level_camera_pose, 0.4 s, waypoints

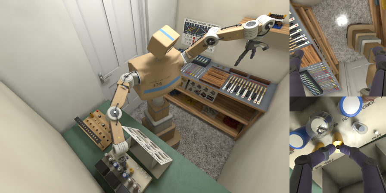R -226 1088 317, -2 100 4, -26 -5 96, 7, tips 0 -12 146, 0 11 146. L 623 580 798, 0 100 0, -88 0 -47, 126, tips 0 75 146, 0 -74 147. Base. Camera 1227, -5 74 67, 100 7 0
R443772329498600504474495596007t500500500i500500500 L656645449500600500412500453126t500500500i500500500 B500500500

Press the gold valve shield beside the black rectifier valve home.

R444775330498600504474495596009t500499501i500502501 L656645450500600500412500453126 B501500500
